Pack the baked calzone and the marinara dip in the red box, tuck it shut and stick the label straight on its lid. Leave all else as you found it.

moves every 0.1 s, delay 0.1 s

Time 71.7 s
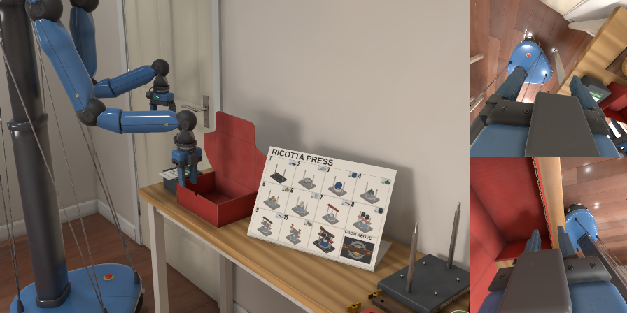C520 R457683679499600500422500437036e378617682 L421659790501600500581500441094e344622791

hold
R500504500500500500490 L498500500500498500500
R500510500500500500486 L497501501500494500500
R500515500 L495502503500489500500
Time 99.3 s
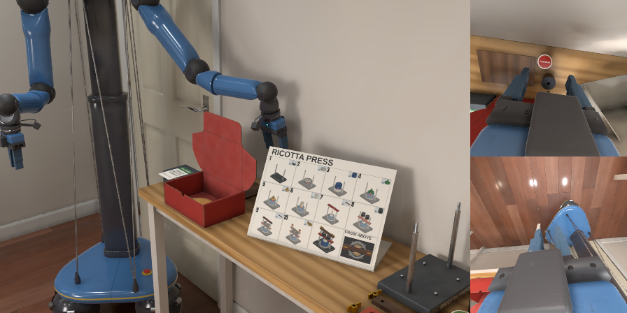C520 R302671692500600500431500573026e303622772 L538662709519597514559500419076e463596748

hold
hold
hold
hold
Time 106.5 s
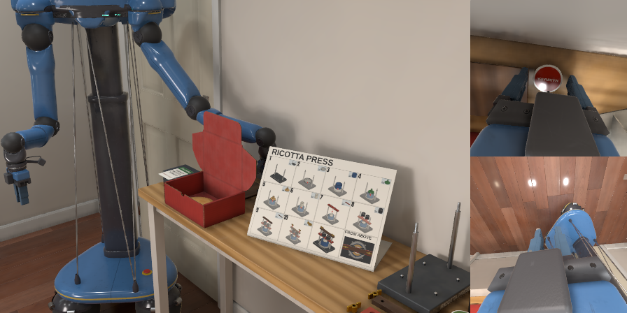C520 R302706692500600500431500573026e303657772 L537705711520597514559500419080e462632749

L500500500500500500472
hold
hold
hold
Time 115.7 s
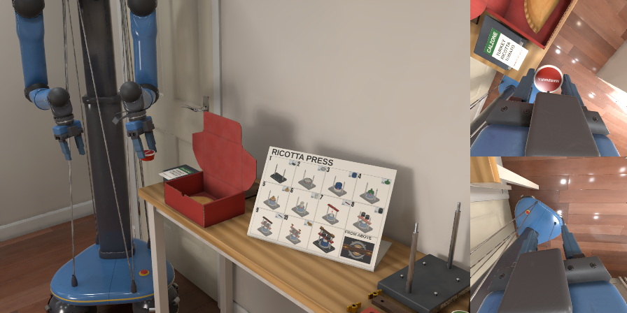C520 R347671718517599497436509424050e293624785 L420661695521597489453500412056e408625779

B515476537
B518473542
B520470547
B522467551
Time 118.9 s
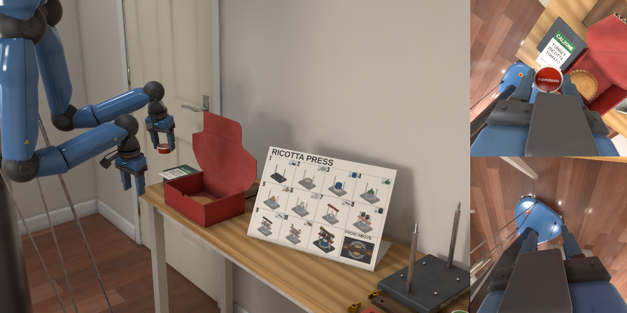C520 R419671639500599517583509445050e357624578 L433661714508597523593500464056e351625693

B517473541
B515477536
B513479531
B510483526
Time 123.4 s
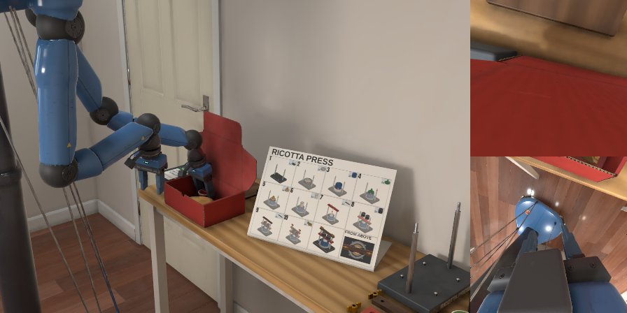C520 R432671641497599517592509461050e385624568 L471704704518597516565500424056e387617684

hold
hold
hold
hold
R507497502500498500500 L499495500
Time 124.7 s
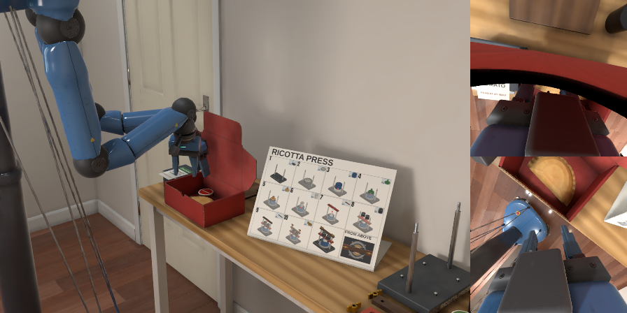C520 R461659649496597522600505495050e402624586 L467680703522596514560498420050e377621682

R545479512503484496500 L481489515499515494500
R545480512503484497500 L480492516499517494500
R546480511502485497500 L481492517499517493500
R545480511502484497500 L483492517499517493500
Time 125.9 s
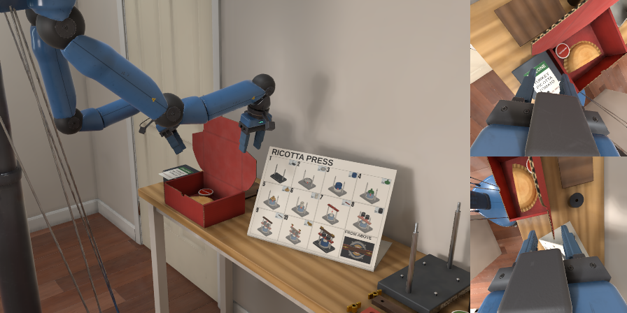C520 R511645664483596522579500561050e451596612 L447667725550585482486487402050e356625683

L501491514499517493500
L503491513500516493500
L505490512500516493500
L507491510499517493500
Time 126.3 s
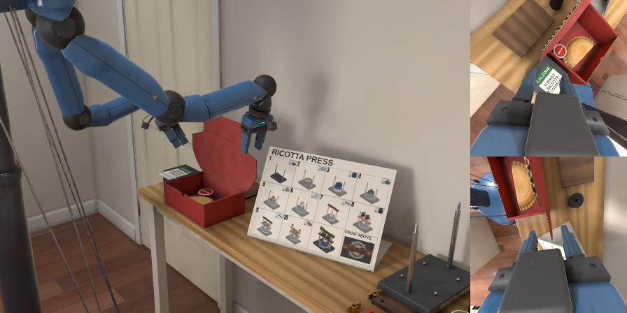C520 R512645664483596521578500562050e453595613 L448663731552579468460489409050e362623691

L509491508499517492500
L510491506499516492500
L509491505499516493500
L509491503499516493500
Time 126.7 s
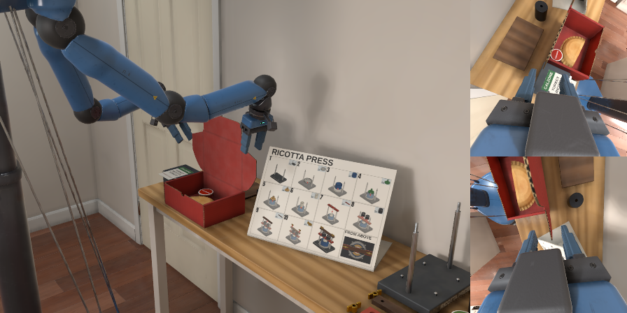C520 R512645665483596521578500562050e453595613 L452660734551572453437494422050e369620700

L508491502499514493500
R500500500 L506494502499510495500
L504496501500507497500
hold
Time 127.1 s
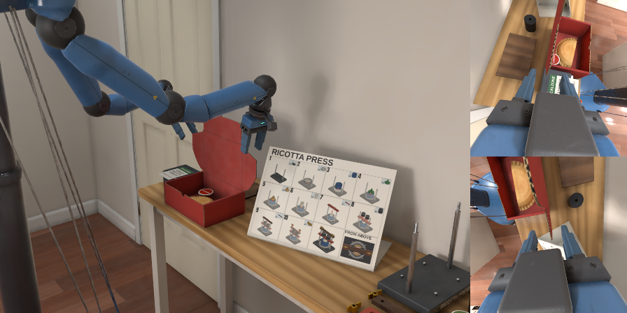C520 R512646665483596521578500562050e453595613 L455657736547567443423500436050e375616708

L500499499500501500500
hold
hold
R499502501500500500497 L501502498500500500496
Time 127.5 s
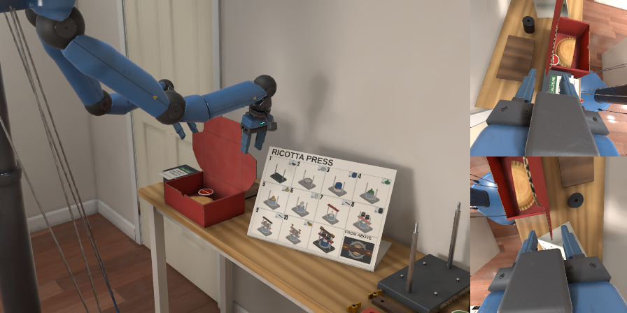C520 R512646665483596521578500562050e453595613 L455656736546567442422500438050e376615709

R499506502500500500486 L503505496500500500486
R498511503 L506509493
R497514503500500500480 L508512490500500500480
R497517503 L508513489
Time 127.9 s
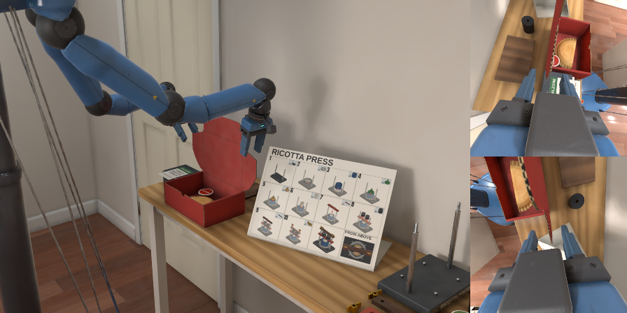C520 R511649666483596521578500562048e452595613 L457659733546567442422500438050e376615708

R497516503 L508512489
R497512503 L506510491
R498508502 L504506494
L502503497
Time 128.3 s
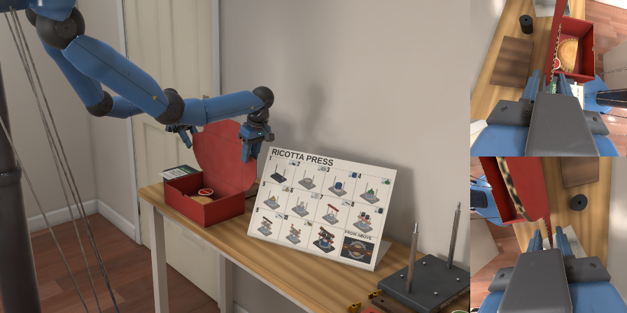C520 R510656667483596521578500562030e452595614 L461665729546567442422500438030e378616706

hold
hold
R500500500500500500470 L500499500500500500470
hold
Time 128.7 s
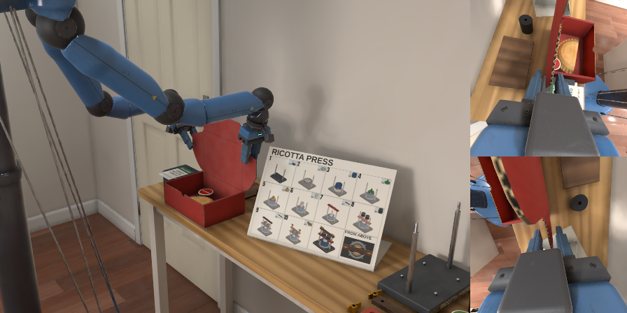C520 R510656667483596521578500562030e451595614 L461665729546567442422500438023e378616706

hold
hold
hold
hold
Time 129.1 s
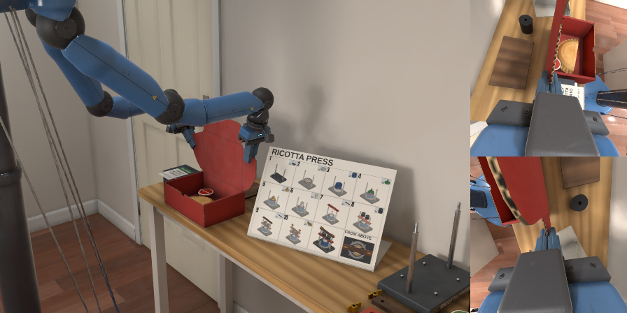C520 R510656667483596521578500562006e452595614 L461665729546567442422500438006e378616706

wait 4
L499499500
hold
hold
hold
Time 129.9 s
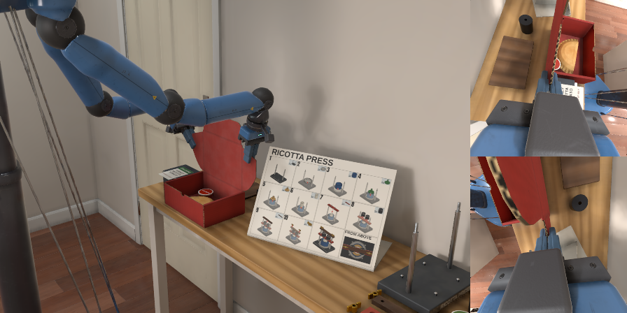C520 R510656667483596521578500562006e452595614 L461665729546567442422500438006e378616706

hold
hold
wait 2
R499499499500502500500 L498499499500497500500
R498499499500506500500 L497499498500493500500
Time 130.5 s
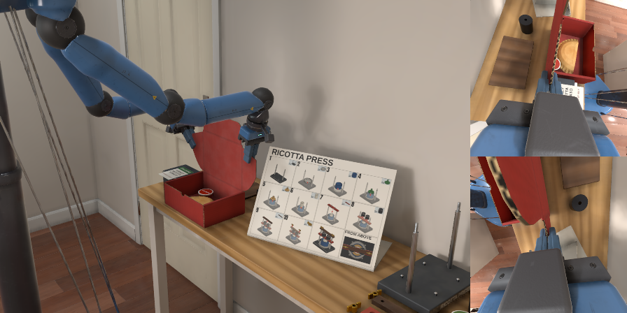C520 R510656667483596521578500562006e452595614 L461665729547567442422500437006e378616706

R496499498501511500500 L496500496500489500500
R495499497501515500500 L495499494500486500500
R494499497500517500500 L494499493500483500500
R494499498500518500500 L495499493500482500500
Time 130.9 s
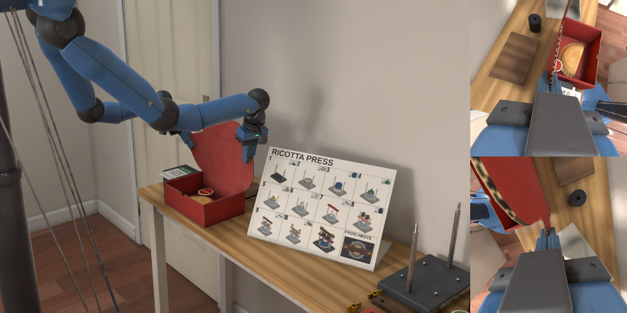C520 R509656666487596525588500547006e448600611 L459665727556567452435500424006e371620700

R494500498500518500500 L495500492500482500500
R494500499500518501500 L496500492500482500500
R494500500500519501500 L497500492500482500500
R494500500500519500500 L498500491501482500500
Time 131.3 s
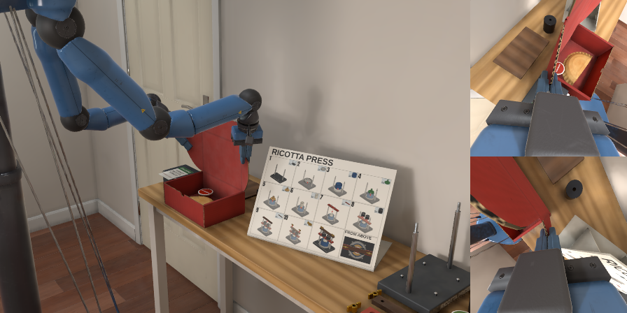C520 R506656665496596527599500517006e441606608 L457665724569567471462499407006e358624686

R494500500500518500500 L498500491501481500500
R493500501501518500500 L498500490500481500500
R493500501501518500500 L499500490500482499500
R493500501501518500500 L499500491500482499500
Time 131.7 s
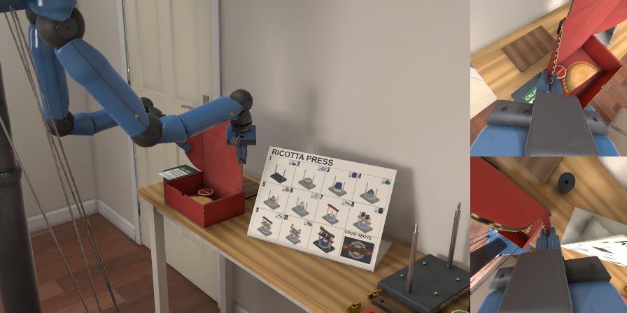C520 R504656665503596527600499492006e437610606 L456665720574567490487500401006e350625678

R493500502501518500500 L500501491501482500500
R493500502501518499500 L500502490501482499500
R492500502502518499500 L500502490501482498500
R492501501502518498500 L500503490501482498500
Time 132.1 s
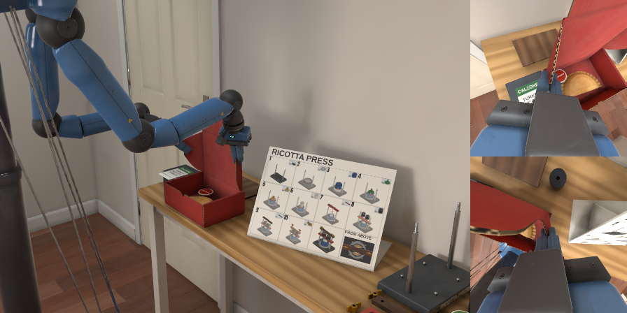C520 R502656665512596527594499465006e431613605 L456665717575565512515501401006e342625673

R491501501503517498500 L500503490502483497500
R491502501504517497500 L500504490502483496500
R491502500505517496500 L499505490502483495500
R490503500506516496500 L499506490503484494500
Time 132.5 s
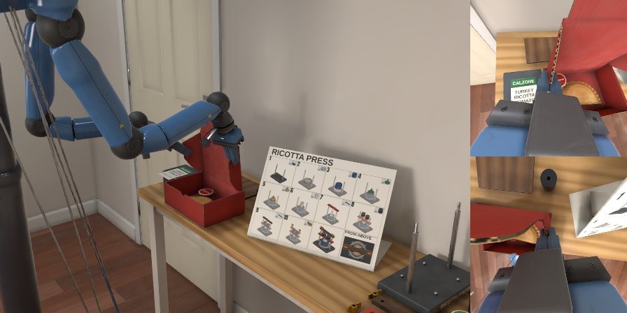C520 R498657665523593527580498441006e423617602 L455666712572560534541502409006e336624674

R489504498507515495500 L498507490504485493500
R488506497508513493500 L497508490504486491500
R488508495510510491500 L496510491506489489500
R487509494511507489500 L495512492508492488500
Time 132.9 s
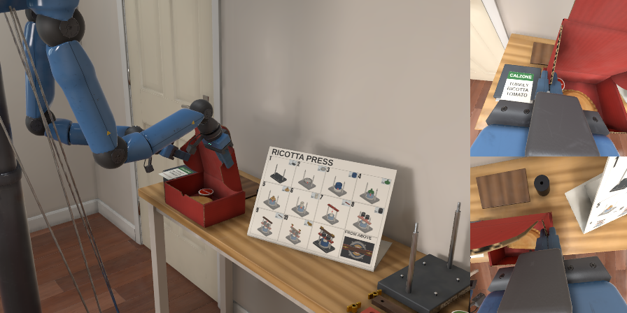C520 R493659664538587531565499424006e413622595 L454668708571547553560501420006e335624677

R487511492511504488500 L494513494509496487500
R487513491511501487500 L494514495510498486500
R488514491511500487500 L494515496510499487500
R490514492509500488500 L495514496509499488500
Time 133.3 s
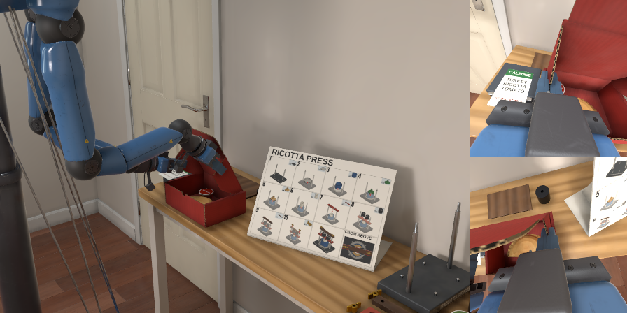C520 R488664660555571544562501421002e398625583 L452673705575523562564499423006e337624680

R493511494507500491500 L496510497507499491500
R495507496504500495524 L497507498505500495500
R497503498502500498500 L499503499502500497500
L499501500
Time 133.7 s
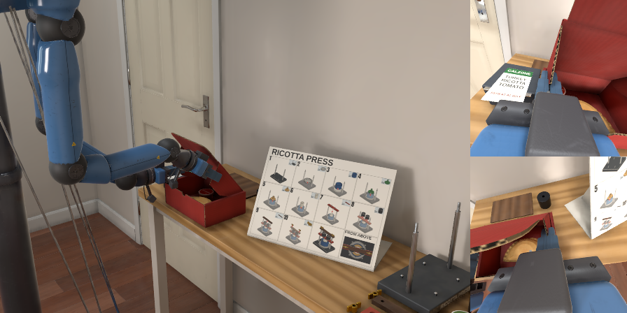C520 R485668658564559550562501421002e389625575 L450677703577507563563499423006e342625679

hold
hold
hold
R499499499
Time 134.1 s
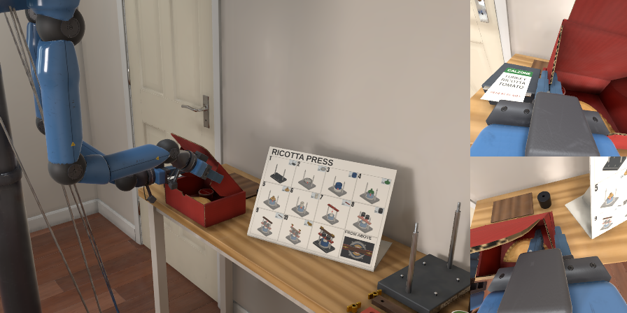C520 R485668658563559551562501421026e389625575 L450677703577507563563499423006e343625679

R495496496
R491491493500500500540
R485484489498499499500
R482478488496496498500
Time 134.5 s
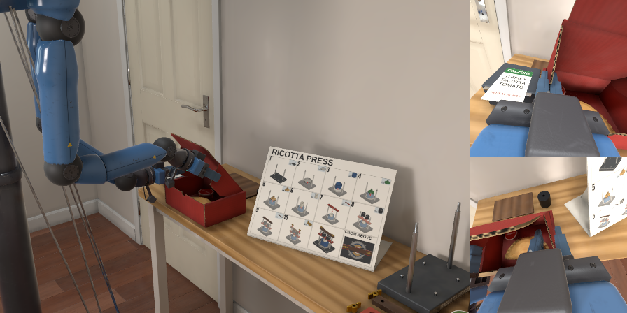C520 R482665656563559550562501421026e387624573 L450677703577507563563499423006e343625679

R484477490493492498500
R489476493490490497500
R492476496489488497500
R493477498488487497500
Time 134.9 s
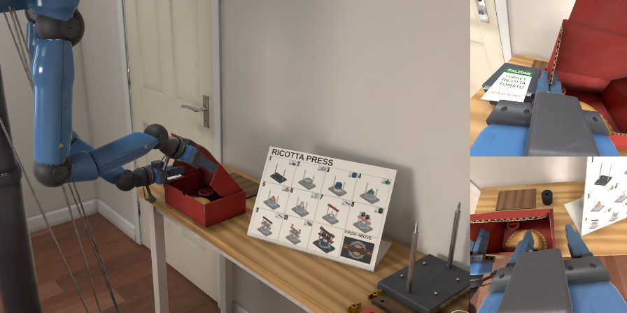C520 R475653651558563551573487433066e381623568 L450677703577507563563499423006e343625679

R493477499488487496500
R493477500488486496500
R494477502488486496500
R494477504488486496500
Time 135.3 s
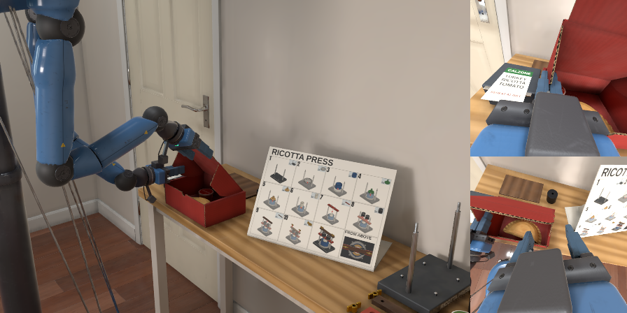C520 R472644651553568550582473450066e383624570 L450677703577507563563499423006e343625679

R494479507489486497500
R496480511489486497500
R498482515488487496500
R499483517488487496500
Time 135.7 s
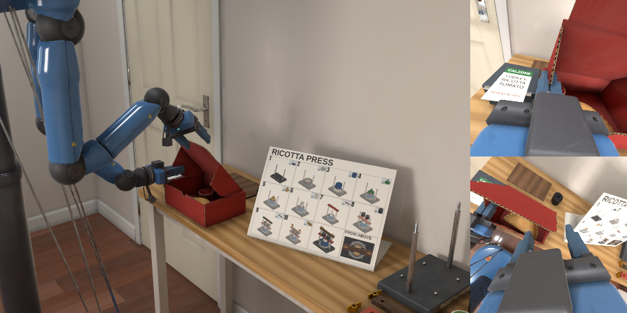C520 R470635654546574548589461475066e389625575 L450677703577507563563499423006e343625679

R501486520489486497500
R502488522489486496500
R503491522488486496500
R503494523488486496500
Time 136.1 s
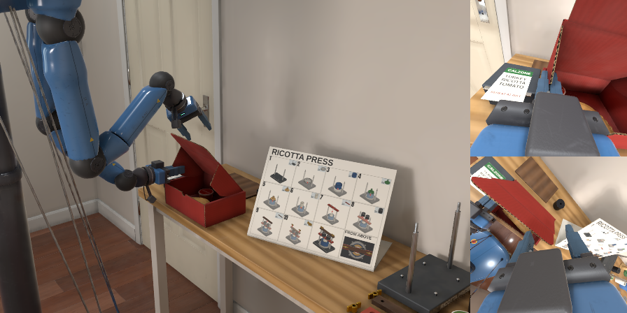C520 R470629664542579544588453501066e399625585 L450677703577507563563499423006e343625679

R503497523489486496500
R502501523489487496500
R501507521489487496500
R499511519488486496500
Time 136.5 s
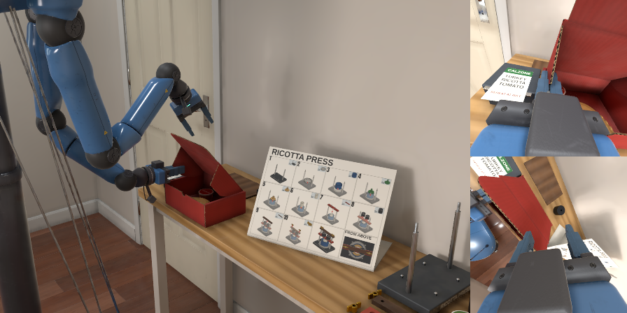C520 R471629674539584538582450528066e407622597 L450677703577507563563499423006e343625679

R496515516489487496500
R495516514490488497500
R495514509492491497500
R496509506495494498500
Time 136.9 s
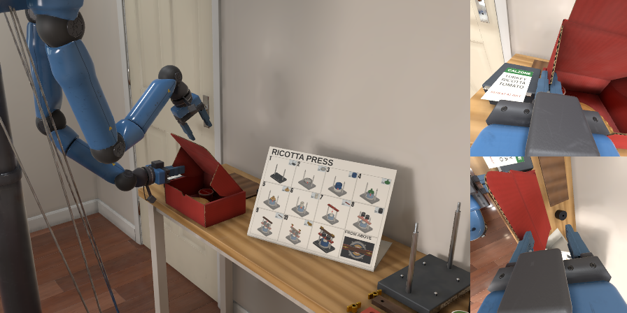C520 R469636681537588530570452553066e409620603 L450677703577507563563499423006e343625679

R498505502
hold
hold
hold
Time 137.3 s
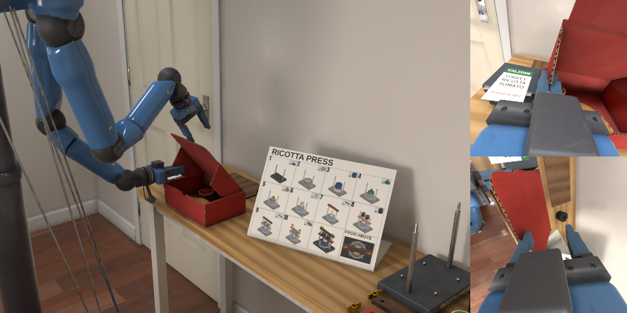C520 R469637681537588529569453555066e409620603 L450677703577507563563499423006e343625679

hold
hold
hold
hold
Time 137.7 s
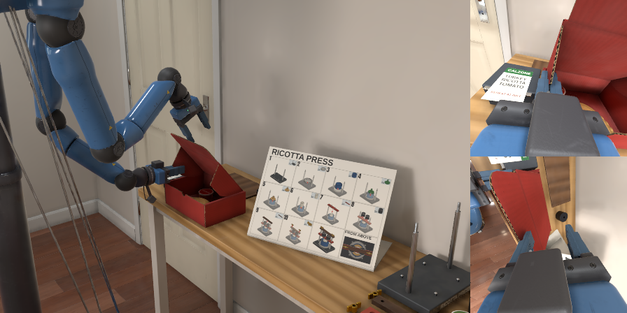C520 R469637681537588529569453555066e409620603 L450677703577507563563499423006e343625679

hold
hold
hold
hold
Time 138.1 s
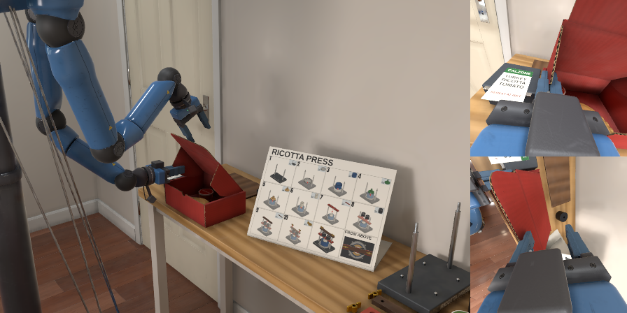C520 R469637681537588529569453555066e409620603 L450677703577507563563499423006e343625679

hold
hold
R498503498
R495507496499499501500
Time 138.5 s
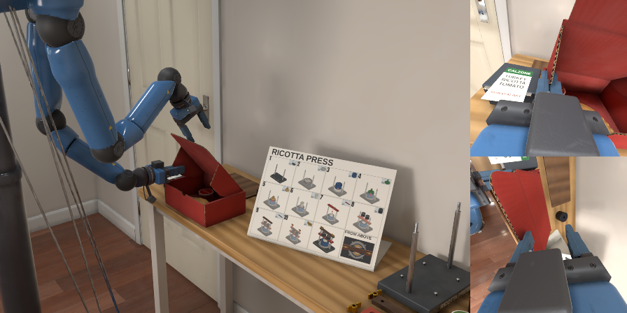C520 R469637681537588529569453555066e409620603 L450677703577507563563499423006e343625679

R492512494498499503500
R490517492497500504500
R491522492495500505500
R492527494494500507500
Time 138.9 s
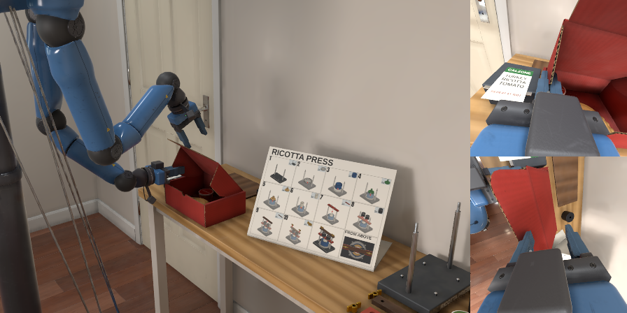C520 R465643679533591527570458557065e407621601 L450678703577507563563499423006e343625679

R496528497495500507500
R500528499495500507495
R504527502495500507500
R507525505495500506484
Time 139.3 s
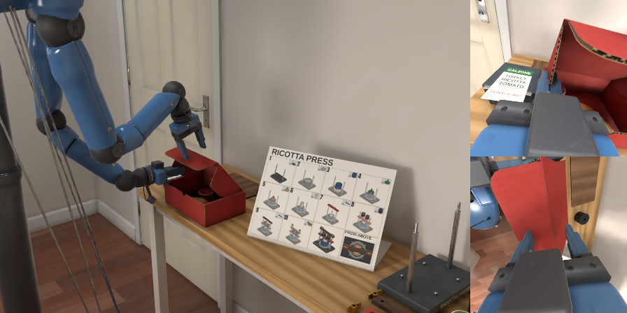C520 R464654678523595519574470560066e408621602 L450678703577507563563499423006e343625679

R509520507496500505500
R510516509497500504500
R509514507498500502500
R507510505499500501500
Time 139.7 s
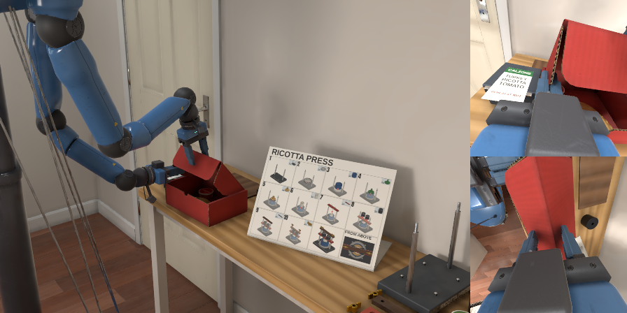C520 R468661681516598513576479562050e413618608 L450677704577507564564499423006e343625679

hold
hold
hold
R501501500500500500496
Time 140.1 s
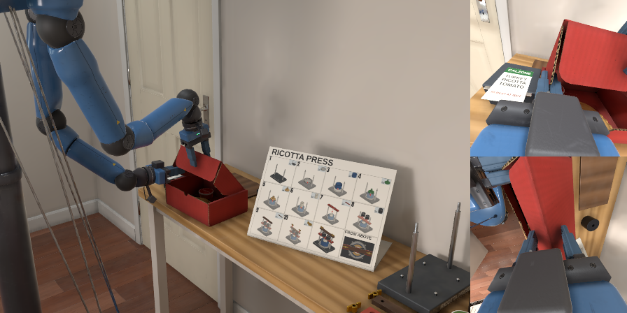C520 R469663682515598512576480562050e415617610 L450677704577507564564499423006e343625679

hold
hold
hold
hold
